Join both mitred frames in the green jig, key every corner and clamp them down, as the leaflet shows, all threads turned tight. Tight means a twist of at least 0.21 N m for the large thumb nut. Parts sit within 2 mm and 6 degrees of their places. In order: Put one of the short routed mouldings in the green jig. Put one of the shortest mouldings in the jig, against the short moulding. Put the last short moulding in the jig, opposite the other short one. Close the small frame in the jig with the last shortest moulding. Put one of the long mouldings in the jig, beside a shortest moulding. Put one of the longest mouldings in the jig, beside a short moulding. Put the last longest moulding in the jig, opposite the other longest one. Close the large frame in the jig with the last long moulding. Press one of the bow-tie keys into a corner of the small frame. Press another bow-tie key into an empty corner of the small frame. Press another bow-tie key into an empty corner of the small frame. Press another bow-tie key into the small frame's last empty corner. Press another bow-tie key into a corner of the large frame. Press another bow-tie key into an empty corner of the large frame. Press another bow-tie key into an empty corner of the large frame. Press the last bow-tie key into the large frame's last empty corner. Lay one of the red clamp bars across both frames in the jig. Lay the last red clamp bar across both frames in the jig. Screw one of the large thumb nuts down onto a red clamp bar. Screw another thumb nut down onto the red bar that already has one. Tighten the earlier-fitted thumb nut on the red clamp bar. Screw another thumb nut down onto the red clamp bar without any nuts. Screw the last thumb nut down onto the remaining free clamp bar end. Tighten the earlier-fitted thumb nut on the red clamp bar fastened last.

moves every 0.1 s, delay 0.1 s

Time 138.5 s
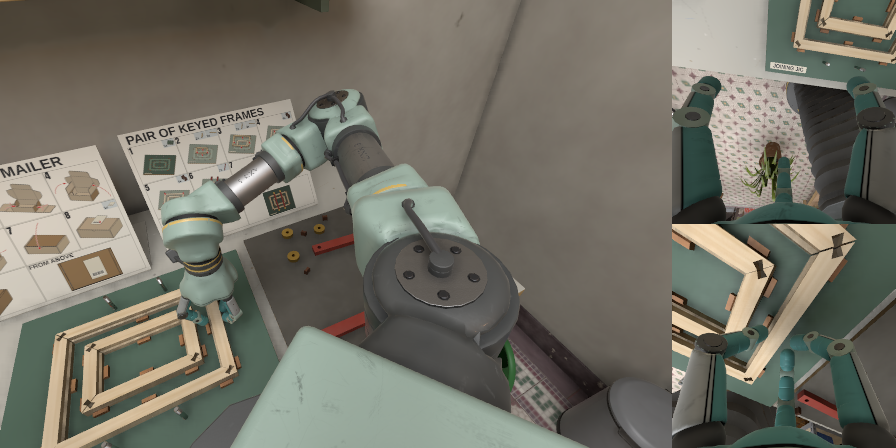C545 R444633327492600495586509551027t500471646i513512643m486512643e506556367 L396582250500600500542500591142t500582647i571459647m429459647e386525180 E435544

R529473523503469500500t500502501i510502503m491502503
R535487528504463499500m494501502e539485503 Le500500501
R537495530504460499500e542490501
R537498530504458499500e542494499
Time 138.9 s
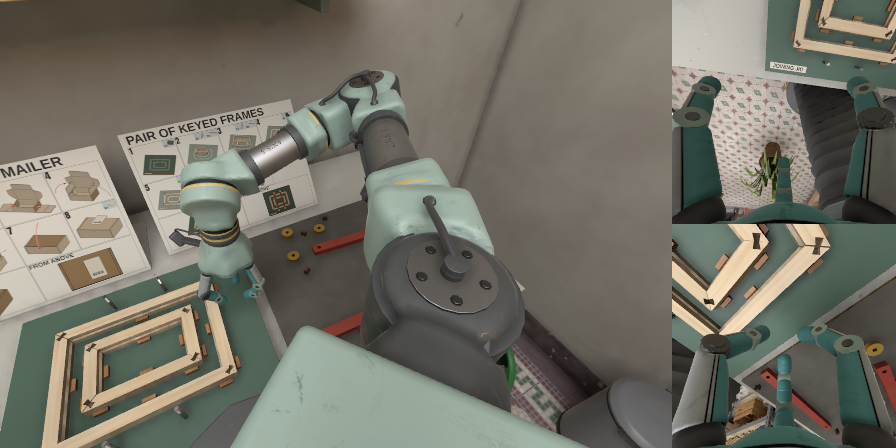C545 R454627336494600496560506580037t500473647i522514646m477514646e519550368 L396582250500600500542500591142t500582647i571459647m429459647e386524180 E435544

R537499530503458499500t500499500i501500500m499500500e542498497
R537499530503458498500e541500495
R537498530503459498500i501500500e541501494
R538499530503458498500
